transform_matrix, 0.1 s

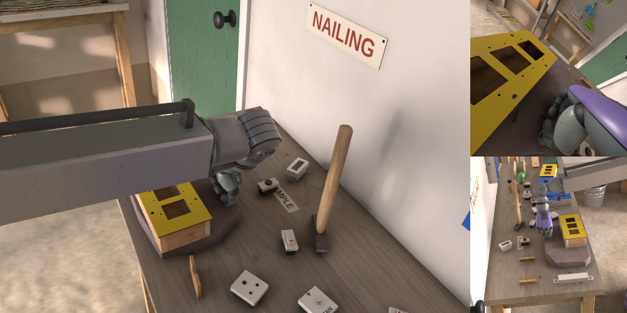R 819 141 35, 0 -14 -99, -5 99 -14, 0, tips 18 36 104, 19 59 103, 6 36 87, -8 32 78, -18 32 70. Base. Camera 569 -379 601, 37 70 -62, 90 -44 3
matrix: -0.999 -0.045 0.003 0.819 -0.045 0.990 -0.137 0.141 0.003 -0.137 -0.991 0.035; gripper: 0.000; thumb: 0.018 0.036 0.104; index: 0.019 0.059 0.103; middle: 0.006 0.036 0.087; ring: -0.008 0.032 0.078; little: -0.018 0.032 0.070
base: 0.000 0.000 0.000

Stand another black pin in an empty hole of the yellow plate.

matrix: -0.999 -0.046 0.004 0.819 -0.046 0.989 -0.139 0.140 0.002 -0.139 -0.990 0.033; thumb: 0.018 0.040 0.102; index: 0.019 0.056 0.102; middle: 0.006 0.035 0.084; ring: -0.008 0.031 0.075; little: -0.017 0.032 0.069
